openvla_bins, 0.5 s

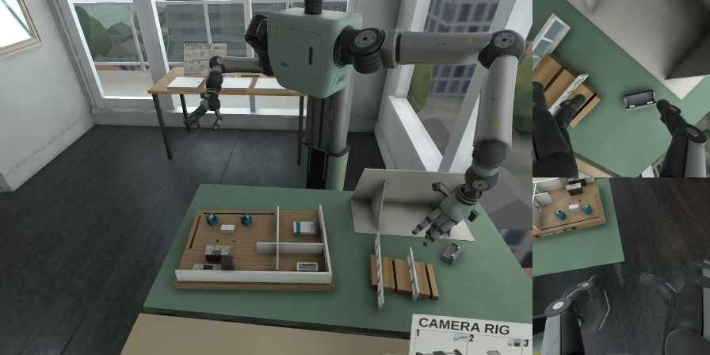R -272 -233 1422, -14 98 -14, -98 -11 19, 56, tips 0 -37 145, 23 98 133, 0 36 147, -23 100 132. L 564 161 993, -4 69 72, 89 -30 34, 106, tips 0 63 145, 23 -102 129, 0 -61 147, -23 -103 129. Base. Camera 868, -3 -81 -59

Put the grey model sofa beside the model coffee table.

128 128 128 128 128 128 113 128 128 128 128 128 128 128 128 128 128 128 128 181 152 149 136 83 101 215 128 128 128 128 128 128 128 128 128 128 128 128 128 128 128
